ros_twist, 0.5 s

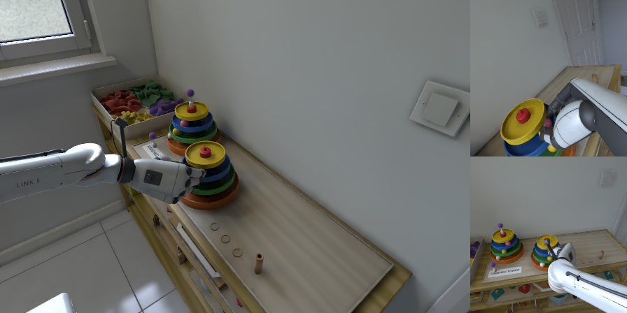R 611 151 130, 76 34 -56, 41 -91 0, 10, tips 21 44 177, 22 89 178, 9 62 95, -14 59 85, -30 58 76. Base. Camera 315 -412 663, 50 62 -61, 79 -61 2

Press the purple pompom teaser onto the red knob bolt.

twist: {linear: {x: 0.004, y: -0.008, z: 0.000}, angular: {x: 0.00, y: 0.00, z: 0.12}}
gripper: {position: 0.000}
thumb: {thumb_x: 0.000, thumb_y: 0.000, thumb_z: 0.000}
index: {index_x: 0.000, index_y: 0.000, index_z: 0.000}
middle: {middle_x: 0.000, middle_y: 0.000, middle_z: 0.000}
ring: {ring_x: 0.001, ring_y: 0.001, ring_z: -0.002}
little: {little_x: 0.000, little_y: 0.000, little_z: 0.000}
cmd_vel: {linear: {x: 0.000, y: 0.000}, angular: {z: 0.000}}
